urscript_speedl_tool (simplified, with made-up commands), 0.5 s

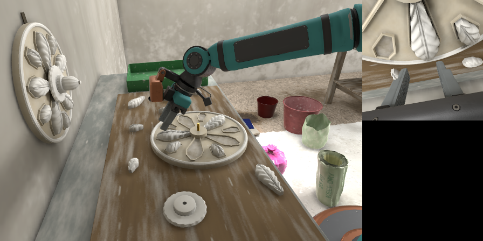R -71 410 697, -53 84 -9, 16 0 -99, 46. Camera 488, -2 50 86, 100 4 0

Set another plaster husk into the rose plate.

speedl(in_tool([-0.104, -0.120, 0.102, -0.09, -0.03, -0.13]), a=5)
rq_move(150)
